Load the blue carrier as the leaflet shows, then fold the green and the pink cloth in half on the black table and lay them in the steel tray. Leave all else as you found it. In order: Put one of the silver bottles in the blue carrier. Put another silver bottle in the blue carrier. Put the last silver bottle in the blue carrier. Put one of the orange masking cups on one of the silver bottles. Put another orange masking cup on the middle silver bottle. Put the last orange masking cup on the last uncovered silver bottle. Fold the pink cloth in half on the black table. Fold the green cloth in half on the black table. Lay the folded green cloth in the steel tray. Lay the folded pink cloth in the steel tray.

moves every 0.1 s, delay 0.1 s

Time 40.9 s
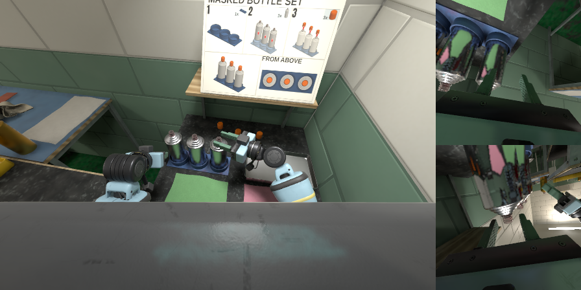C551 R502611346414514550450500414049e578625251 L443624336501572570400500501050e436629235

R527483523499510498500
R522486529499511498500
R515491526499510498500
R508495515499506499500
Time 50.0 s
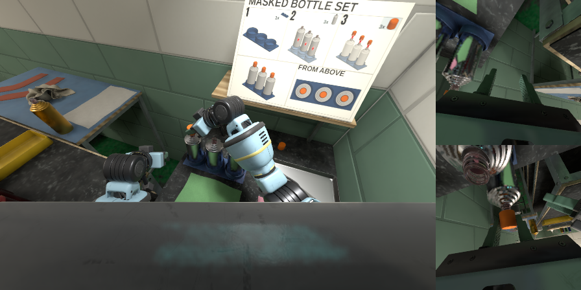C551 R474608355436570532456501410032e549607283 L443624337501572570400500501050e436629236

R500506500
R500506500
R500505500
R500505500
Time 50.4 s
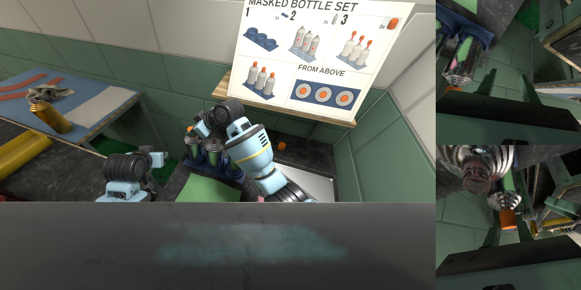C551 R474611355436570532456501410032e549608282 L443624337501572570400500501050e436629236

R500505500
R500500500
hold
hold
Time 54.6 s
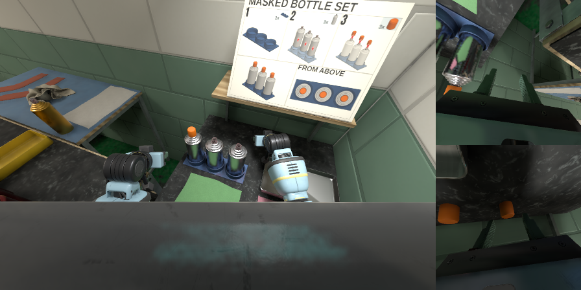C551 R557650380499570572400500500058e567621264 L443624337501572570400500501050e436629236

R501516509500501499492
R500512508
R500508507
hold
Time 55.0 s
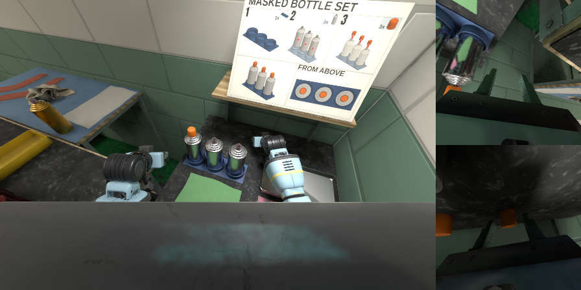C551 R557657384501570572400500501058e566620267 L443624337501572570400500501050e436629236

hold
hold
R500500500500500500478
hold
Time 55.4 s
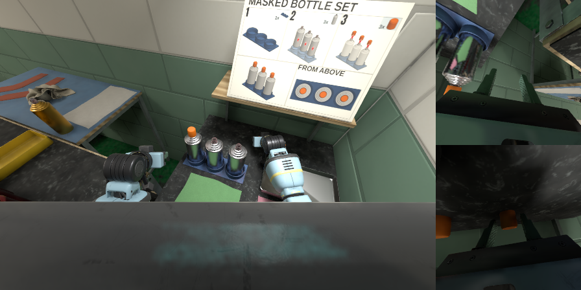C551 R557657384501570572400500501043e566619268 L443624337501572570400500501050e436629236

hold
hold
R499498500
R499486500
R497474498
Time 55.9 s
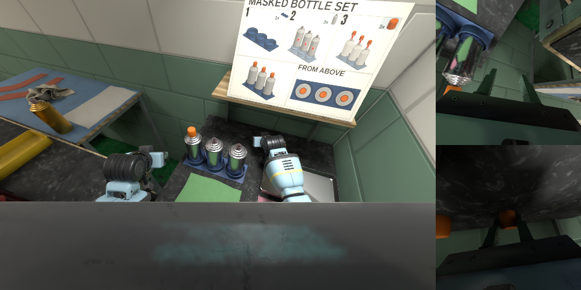C551 R557657384501570572400500501032e566619268 L443624337501572570400500501050e436629236

R489469491
R479470485
R472469480500499500500
R469466478500497500500
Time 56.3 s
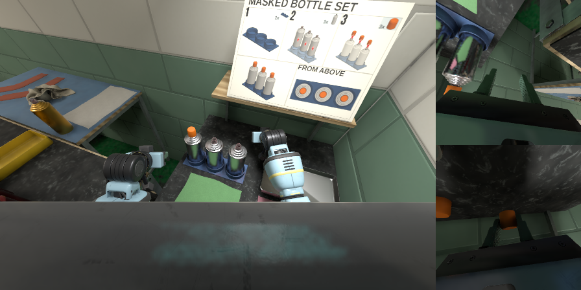C551 R552645381500570572400500500032e563620266 L443624337501572570400500501050e436629236

R468464477500492500500
R468463477500487500500
R468463477500485500500
R467464478500485500500
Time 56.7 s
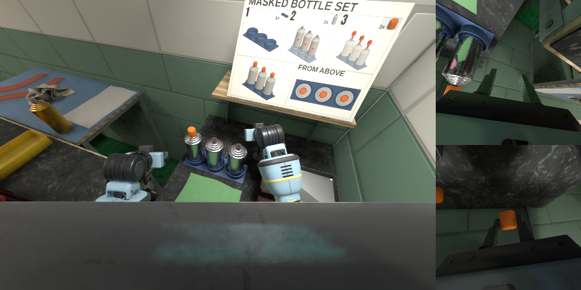C551 R539629371493569572401500489032e560622263 L443624337501572570400500501050e436629236

R463466478500484500500
R459470478499483500500
R456475478499482500500
R454480478500482500500
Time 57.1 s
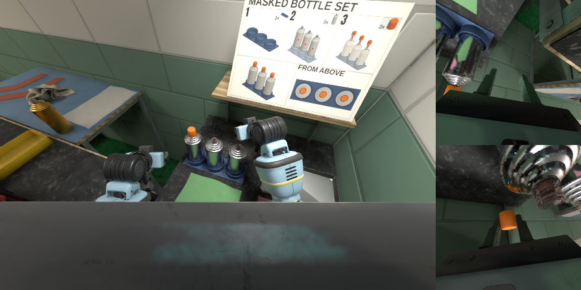C551 R523614361476570568406501466032e558621265 L443624337501572570400500501050e436629236

R453484478500482501500
R454487480500483501500
R462490483500486500500
R471493488500490500500
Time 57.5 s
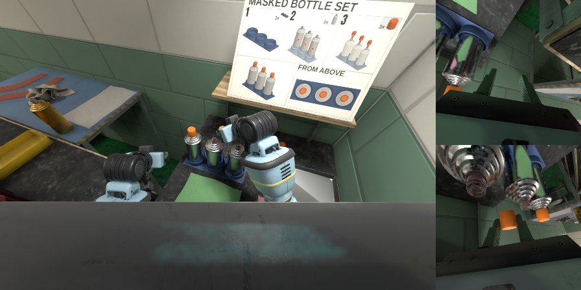C551 R503606351459569559418500443032e553619267 L443624337501572570400500501050e436629236

R485497494500494500500
R495501498
R500503500
hold
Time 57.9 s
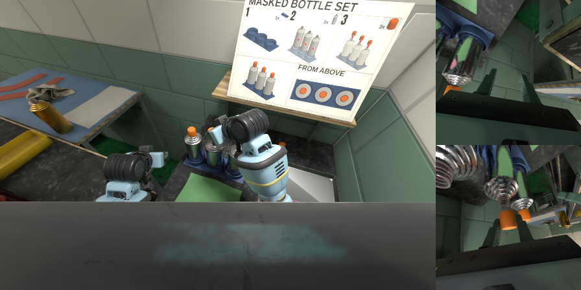C551 R495605348453569555424501435032e550618268 L443624337501572570400500501050e436629236

hold
hold
R501501499
R503502498
R504503497
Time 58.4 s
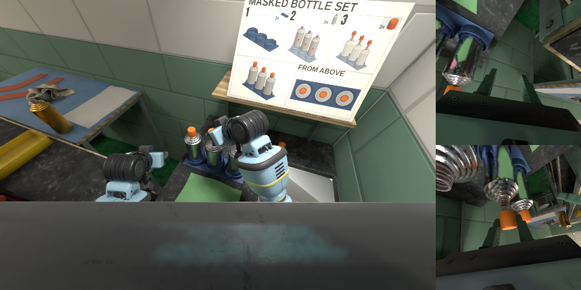C551 R495606348453569555424500435032e551618268 L443624337501572570400500501050e436629236

R504503497
R504503497
R502504499
R501505500
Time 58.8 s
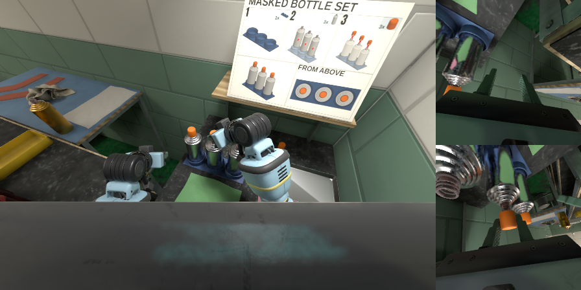C551 R497607346453569555424500435032e552619266 L443624337501572570400500501050e436629236

R500506500
R500506500
R500506500
R500506500
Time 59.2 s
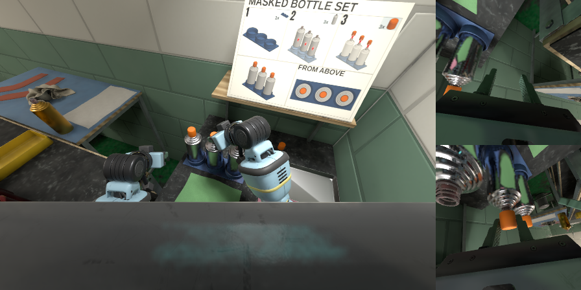C551 R497609346453569555424500435032e553620265 L443624337501572570400500501050e436629236

R500506500
R500505500e497502496
R500505500
R500500500500500500500
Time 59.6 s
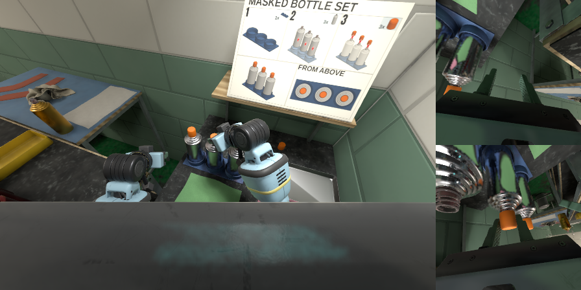C551 R497611346453569555424500435032e553621263 L443624337501572570400500501050e436629236

hold
hold
hold
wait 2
R500500500500500500520
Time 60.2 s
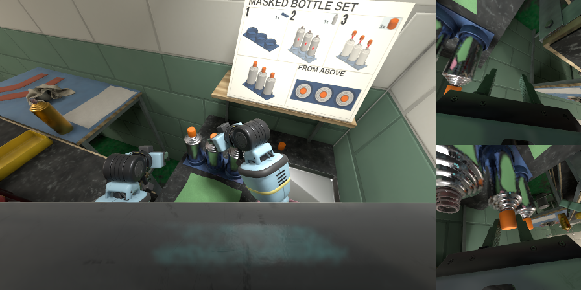C551 R497611346453569555424500435032e552621263 L443624336501572570400500501050e436629236

R500500500499500500500
hold
hold
hold
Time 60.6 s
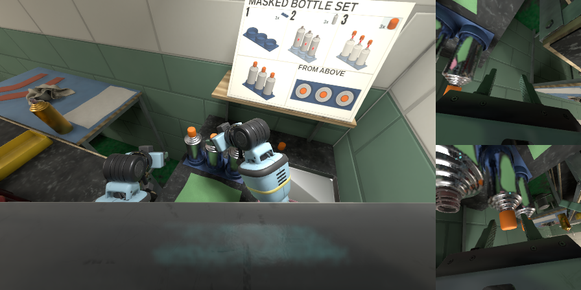C551 R497611346453570554424500435052e552621263 L443624336501572570400500501050e436629235

R502489497
R505474494500500500506
R515474496500503500500
R526486501499508499500
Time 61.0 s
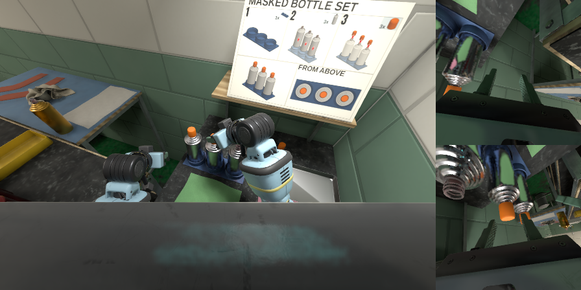C551 R499604345453569555424500435052e552620265 L443624336501572570400500501050e436629236

R537502507498513499500
R544515513498516499500
R548523515498517499500
R548524515499517499500
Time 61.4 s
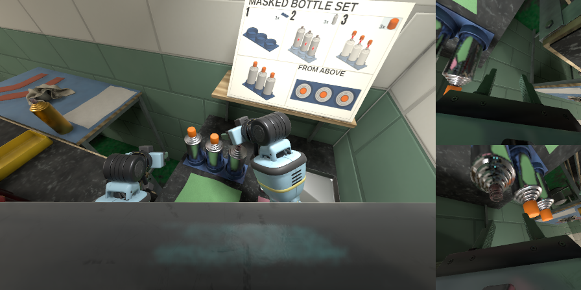C551 R516607348466572561412500452058e556620265 L443624336501572570400500501050e436629236

R547525514499517499500
R546526513500517499500
R546526513501517499500
R546527512501517500500
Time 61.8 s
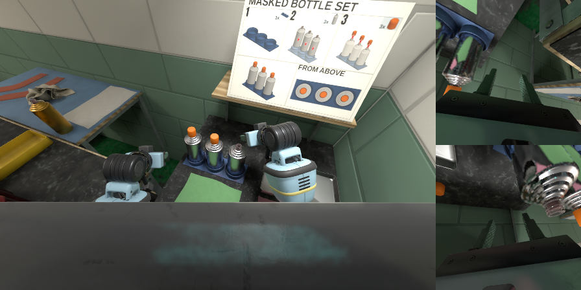C551 R536618354483572567403500476058e563623259 L443624336501572570400500501050e436629235

R546528512502517500500
R546529512502517500500
R546528511501517500500
R546527511501517499500
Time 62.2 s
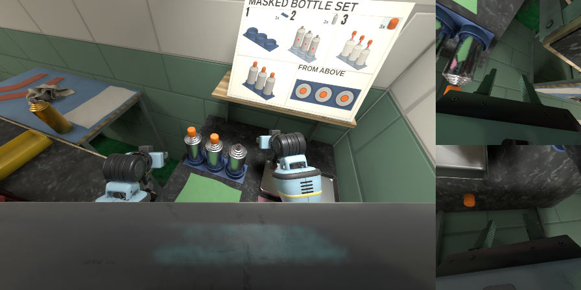C551 R556630360501571570400500501058e567625253 L443624336501572570400500501050e436629236

R546528511501518499500
R545527510501518500500
R540523509501516500500
R532519507500513500500
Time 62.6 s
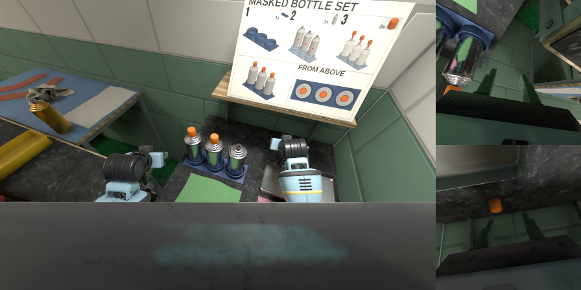C551 R576642364520570568404500527058e567626253 L443624336501572570400500501050e436629235

R520513506500508500500
R508506505
R502503503
R500502502
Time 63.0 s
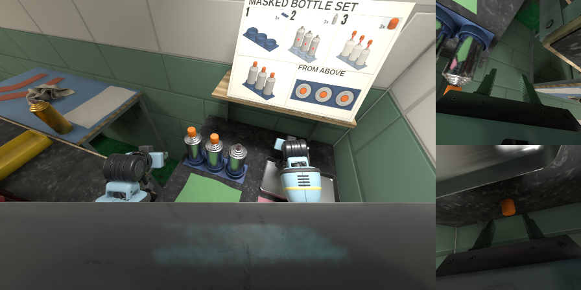C551 R584647367526570566407500537058e568625255 L443624336501572570400500501050e436629235

hold
R500500500
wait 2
R502509505
R503517509
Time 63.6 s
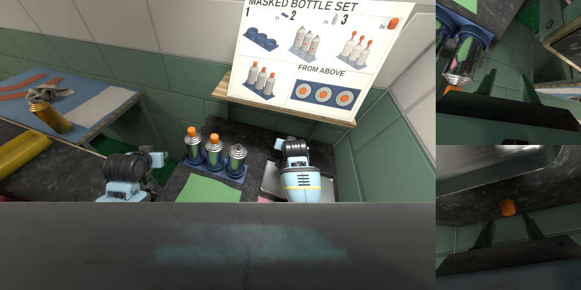C551 R584647367526570566407500537058e568625255 L443624336501572570400500501050e436629236

R504519511501500500500
R503516510501500500492
R503512508
R502508506
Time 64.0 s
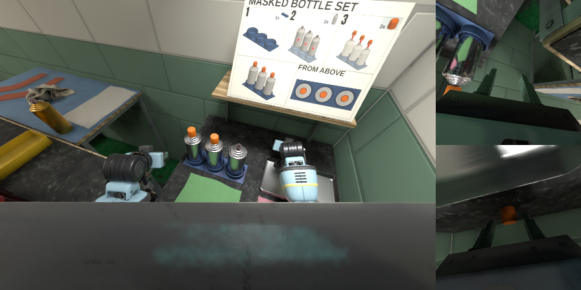C551 R585655371526570567407500537053e568624258 L443624336501572570400500501050e436629235

R502504503
hold
hold
R499500500500500500478
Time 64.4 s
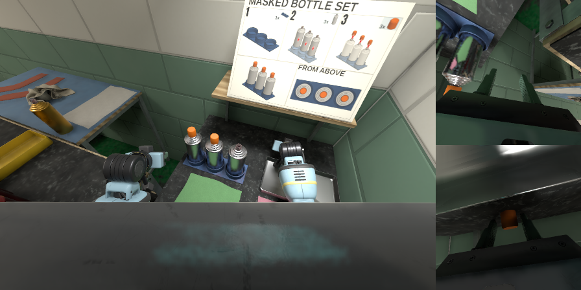C551 R586657373526570567407500537050e569623259 L443624336501572570400500501050e436629235

hold
hold
hold
R500497500
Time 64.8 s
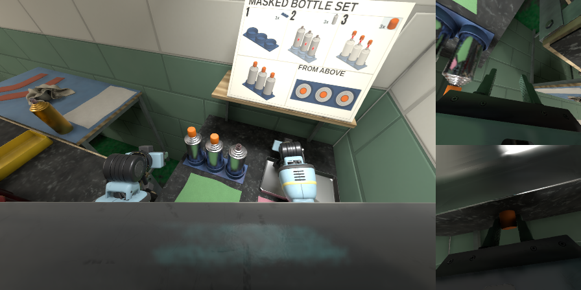C551 R586657373526570567407500537032e568623259 L443624336501572570400500501050e436629235

R499486500
R497474499500499500495
R486469494500495500500
R475469488500491500500
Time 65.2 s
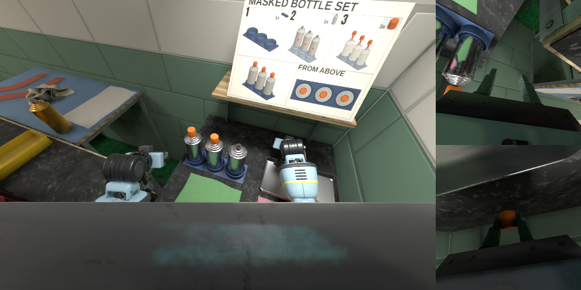C551 R585651373526570567407500536032e568623260 L443624336501572570400500501050e436629235

R465471484500488500500
R460471482500487500500
R458470481500486500500
R458470481500486500500
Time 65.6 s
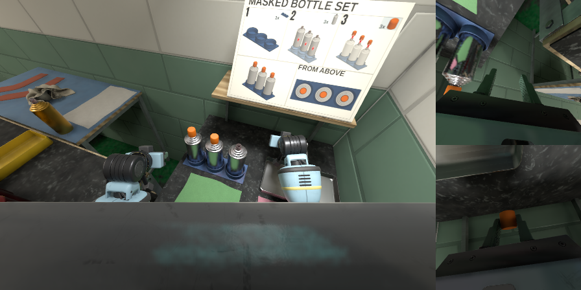C551 R571638366515569571402500520032e567625255 L443624336501572570400500501050e436629236

R459469481500485500500
R460468480499485500500
R461467479499485500500
R461466479500485500500
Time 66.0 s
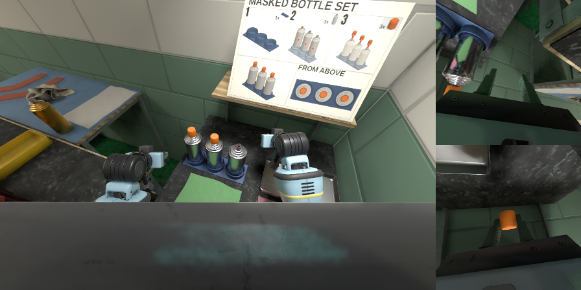C551 R554624358499569572400500499032e565625253 L443624336501572570400500501050e436629236

R461467478500484500500
R460470477500484500500
R457477477500484500500
R456484478499484500500
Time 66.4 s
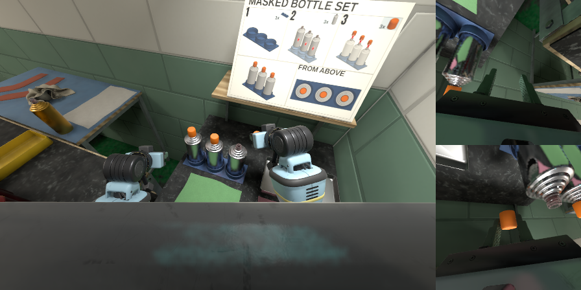C551 R537610348483569570403501475032e563625256 L443624336501572570400500501050e436629236

R462490482499487501500
R472495487500490501500
R485499493
R495502498500498500500
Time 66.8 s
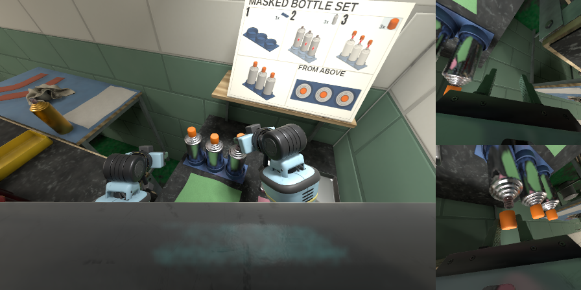C551 R520605340469570565410500457032e559624257 L443624336501572570400500501050e436629235

hold
R500502500
hold
hold
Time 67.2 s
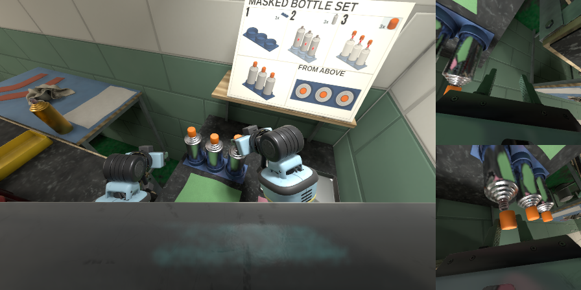C551 R519605339468570564411500455032e559624257 L443624336501572570400500501050e436629235

hold
R502500500
R503501498
R504502497
R503503498
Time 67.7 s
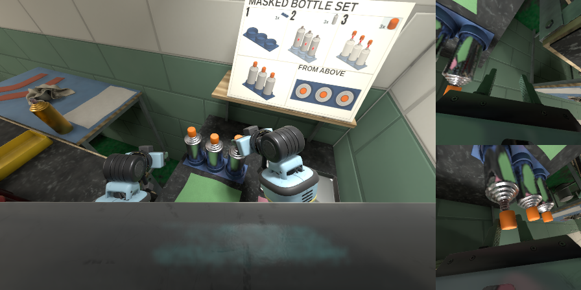C551 R520606339468570564411500455032e559624256 L443624336501572570400500501050e436629235

R502504499
R501506500
R500506500
R500506500
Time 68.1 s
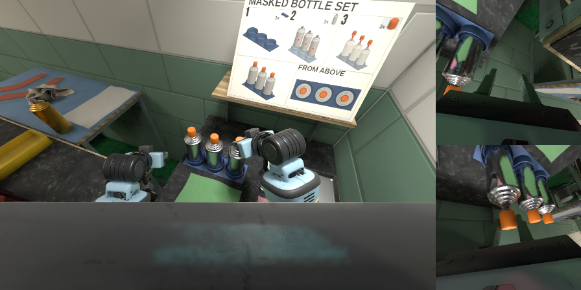C551 R521607338468570564411500455032e560625254 L443624336501572570400500501050e436629235

R500505500
R500506500
R500506500
R500506500
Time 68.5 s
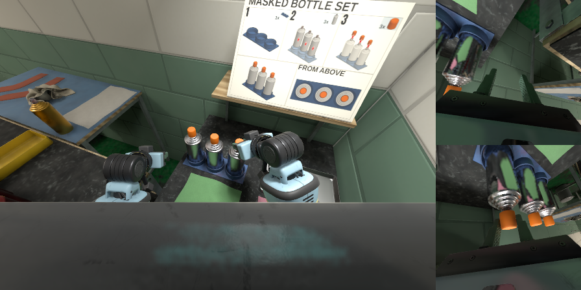C551 R520610338468570564411500455032e561626252 L443624336501572570400500501050e436629236

R500506500
R500505499
R500500500
hold
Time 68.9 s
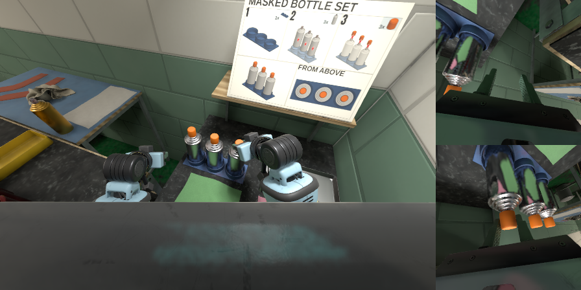C551 R521611338468569565411500455032e561626251 L443624337501572570400500501050e436629236

hold
hold
hold
hold
R500500500500500500520
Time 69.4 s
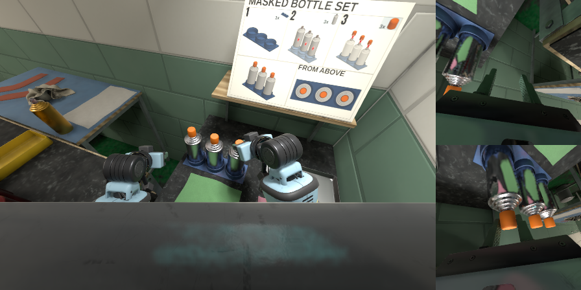C551 R521611338468570564411500455032e561626252 L443624336501572570400500501050e436629235

hold
hold
hold
R501493498
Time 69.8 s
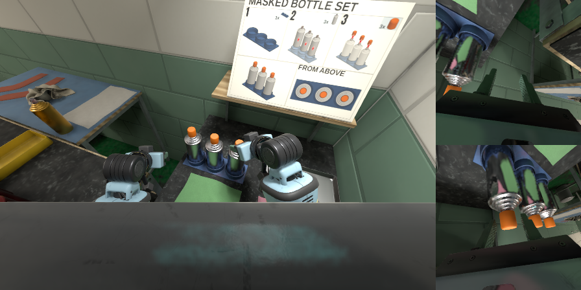C551 R521611338468570564411500455052e561626252 L443624336501572570400500501050e436629236

R503478494
R509473492500503500492
R520483493499507500500
R531500496498512500500
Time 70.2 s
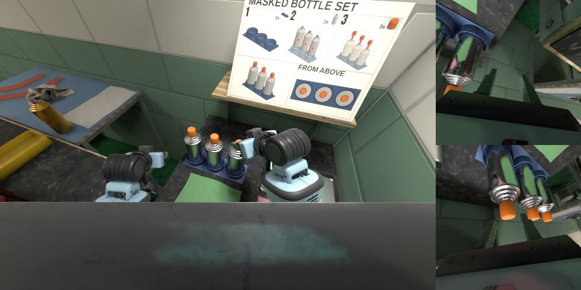C551 R522604336469569565410500457044e560625255 L443624336501572570400500501050e436629236

R538517500498516499500
R539530501498518499500
R537536500497518499500
R532535499497517499500
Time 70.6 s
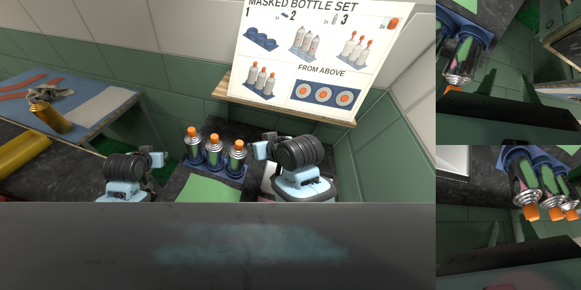C551 R537610335484572568403500477044e564627249 L443624336501572570400500501050e436629235

R525530499498514500500
R517522499499510500500
hold
R502502500
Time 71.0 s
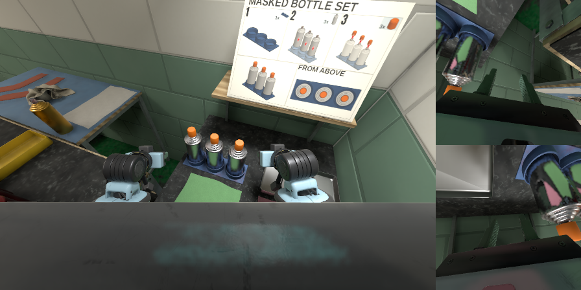C551 R549623335499574567400500498044e566628239 L443624336501572570400500501050e436629235

hold
hold
B498500497
B490501489
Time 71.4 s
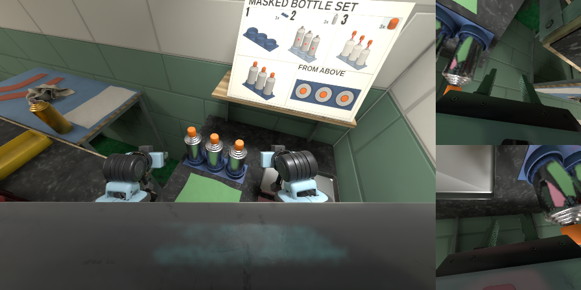C551 R549623335499574567400500499044e566628238 L443624336501572570400500501050e436629235

B478503475
B466505461
B456507450
B448508440
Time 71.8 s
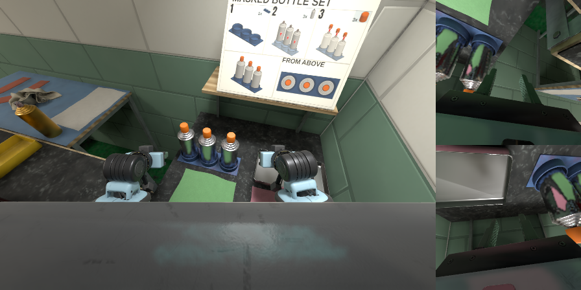C552 R549623335499574567400500499044e566628241 L443624336501572569400500501050e436629236

B442509433
B439511428
B437511426
B437511427
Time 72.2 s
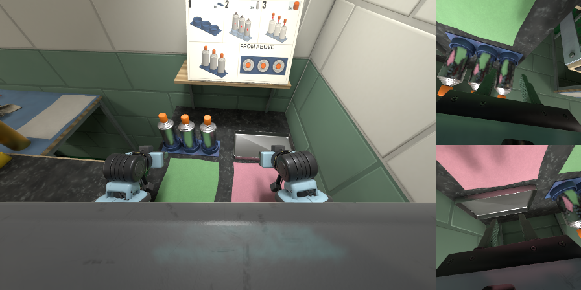C551 R549623335499574567400500499044e565628244 L443624336501572569400500501050e435629237

B441510431
B447509438
B454508446
B463506457
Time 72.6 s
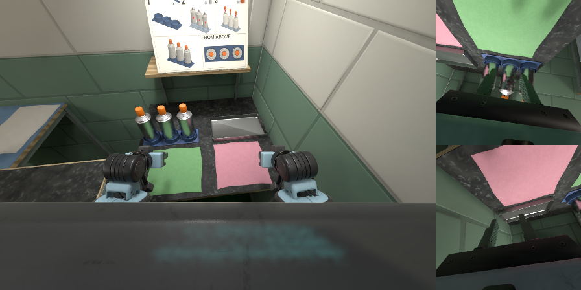C551 R549623335499574567400500499044e566629243 L443624337501572570400500501050e436629237

B474504469
B486502483
R500502503
hold
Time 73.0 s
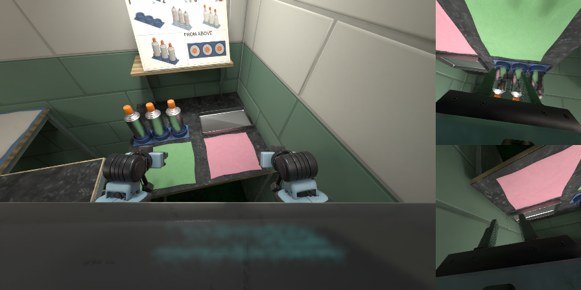C551 R549623335499574568400500499044e566629239 L443624337501572570400500501050e436629236

hold
hold
hold
hold
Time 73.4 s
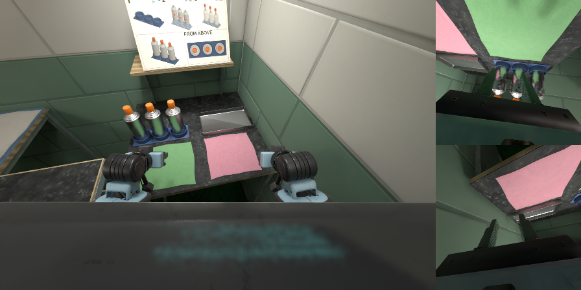C551 R549623335499574567400500499044e566628238 L443624336501572570400500501050e436629236

hold
R500503503498503502500 L504505511495498497494
R499506505495506504500 L508510522490495494500
R499508507493508505500 L510513530486494493500
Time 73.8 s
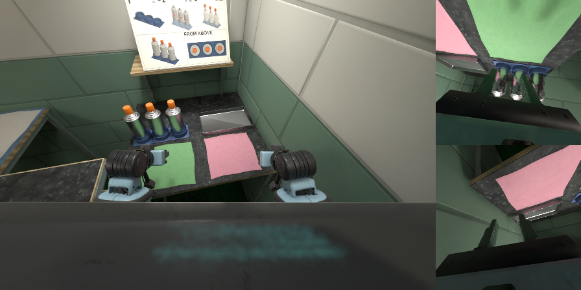C551 R549624336500575566400498502044e565628239 L444625340502575566400503499044e437629239

R499508508493510505500 L511514532485494493500
R499508508493510505500 L512513532485493492500
R499509507492510506500 L513513532485493492500
R499509508492510506500e492496517 L513512532485493492500
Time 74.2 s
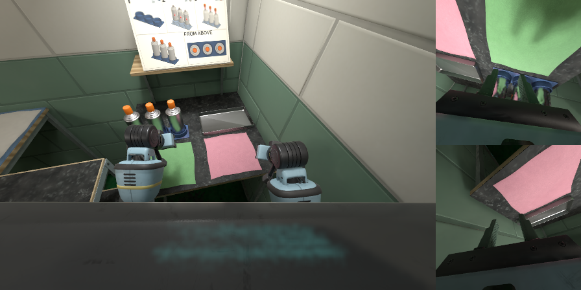C551 R549627339502582557402491517044e558627245 L449631353505588548402513487044e444624258

R498508508492510505500e496495518 L513512532485493492500
R499508508492510505500e498495517 L513512531485493492500
R499508508493510506500e496495516 L513512529485494492500
R498509508493510506500e498495516 L515512524485494492500
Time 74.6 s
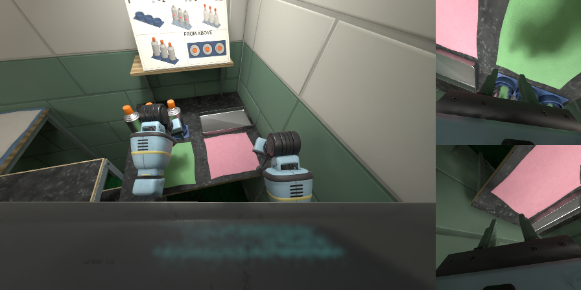C551 R548631343503589546407486533044e555625253 L455637367512595527406520473044e449613278

R497508507492510506500e497494516 L517511519485493492500
R498507508492510506500e498493517 L518508513488491493500
R498508508492509506500e496493516 L518508507491488494500
R499508508493509505500 L515508502494485497500
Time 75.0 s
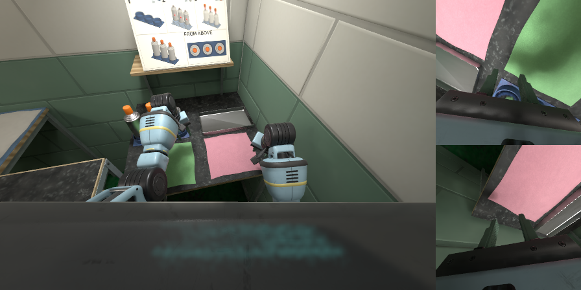C551 R547635346501594535414483549044e554623260 L463641375521597509413523457044e451599293

R498507508493510505500 L513505501497483499500
R498508509494511505500 L513504498499482500500
R499507510495511505500 L512504497499483500500
R499504506497507503500 L508503498499489500500e504505495
